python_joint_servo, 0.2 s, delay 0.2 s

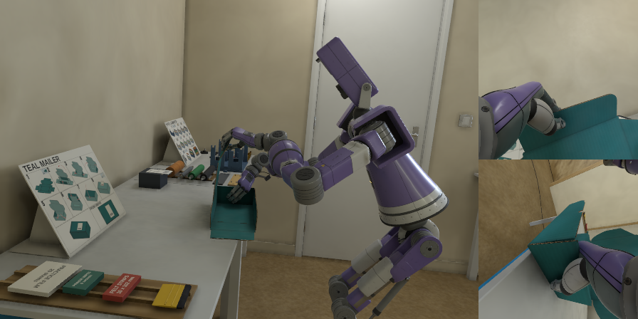R joints 58 31 -30 92 65 -58 -88, 591 -119 803, 64 3 -77, -11 99 -5, 5, tips 15 36 125, 21 56 126, 4 56 126, -13 57 122. L joints 83 37 -58 122 -6 -64 82, 607 38 1063, 70 -34 -63, -69 -9 -72, 0, tips 16 -40 124, 21 -52 126, 4 -51 124, -13 -49 122. Torso joints 395. Base. Camera 348 1611 1314, 13 -97 -19, -99 -14 6
right.servo_j([1.009, 0.543, -0.527, 1.601, 1.133, -1.012, -1.541])
right.gripper.move(0.005)
right.move_thumb(0.015, 0.036, 0.125)
right.move_index(0.021, 0.056, 0.126)
right.move_middle(0.004, 0.056, 0.126)
right.move_ring(-0.013, 0.057, 0.122)
left.servo_j([1.445, 0.645, -1.013, 2.123, -0.100, -1.116, 1.431])
left.gripper.move(0.000)
left.move_thumb(0.016, -0.040, 0.124)
left.move_index(0.021, -0.052, 0.126)
left.move_middle(0.004, -0.051, 0.124)
left.move_ring(-0.013, -0.049, 0.122)
torso.move(0.395)
base.move(0.000, 0.000, 0.000)

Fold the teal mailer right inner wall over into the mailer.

right.servo_j([0.997, 0.541, -0.527, 1.586, 1.139, -0.993, -1.570])
right.gripper.move(0.000)
right.move_thumb(0.015, 0.051, 0.120)
right.move_index(0.021, 0.047, 0.122)
right.move_middle(0.004, 0.052, 0.123)
right.move_ring(-0.013, 0.055, 0.122)
left.servo_j([1.304, 0.638, -1.042, 2.099, -0.491, -0.997, 1.540])
left.move_thumb(0.020, -0.078, 0.102)
left.move_index(0.018, -0.024, 0.111)
left.move_middle(0.005, -0.042, 0.119)
left.move_ring(-0.011, -0.041, 0.119)
